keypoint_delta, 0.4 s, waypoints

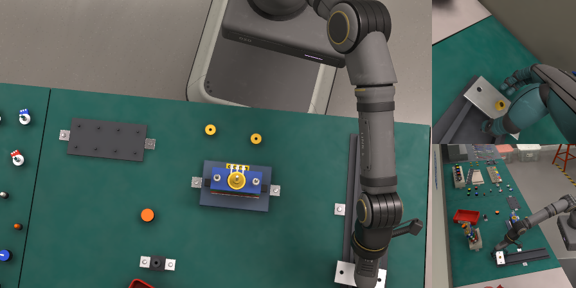R 273 1319 15, 7 100 -3, -19 -1 -98, 54, tips 13 6 105, 18 72 106, 3 73 105. Base. Camera 1344, -1 98 21, 100 1 0

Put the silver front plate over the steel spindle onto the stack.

R500503500499501495500501504t500502500i500498500m500497500
